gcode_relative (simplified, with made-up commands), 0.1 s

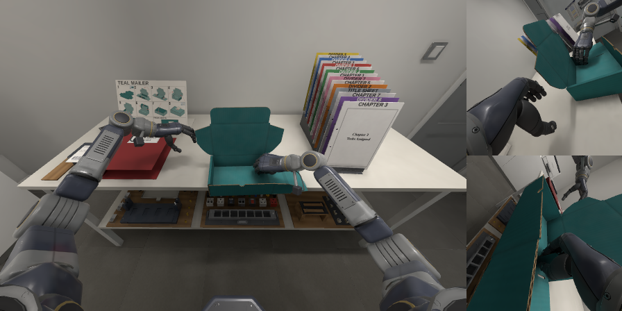R 590 -122 816, 46 15 -87, 14 96 24, 0, tips 13 44 123, 20 58 125, 4 55 124, -12 54 121, -28 54 109. L 646 204 926, 19 -36 -91, -42 81 -41, 60, tips 15 -9 124, 21 -84 125, 4 -84 125, -12 -85 121, -28 -87 109. Base. Head 0 41. Camera 113 1 1330, 75 0 -66, 0 -100 0

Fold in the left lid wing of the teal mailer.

T2 G91 G1 X0.0 Y0.0 Z0.0 A0.0 B0.0 C0.0 S59.6
